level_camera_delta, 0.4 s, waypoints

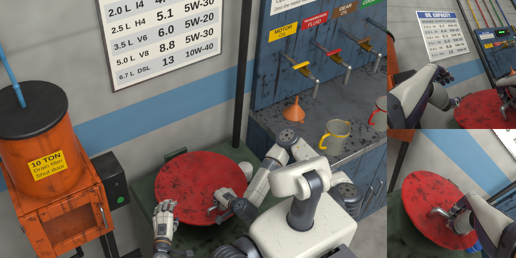R 81 1504 1063, -15 95 28, -48 -32 82, 1, tips 16 35 124, 21 51 125, 4 51 125, -12 54 121, -27 52 109. L -85 1357 931, 25 51 83, 16 82 -55, 47, tips 15 -16 124, 21 -77 126, 4 -78 125, -12 -78 122, -27 -80 109. Camera 2435, -1 71 71, 100 1 0

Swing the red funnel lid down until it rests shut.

R501510498501500501499t502521492i499491496m500499499r500497499l501498499 L501500500500500500501t500500500i500500499m500500500r500500500l500500500
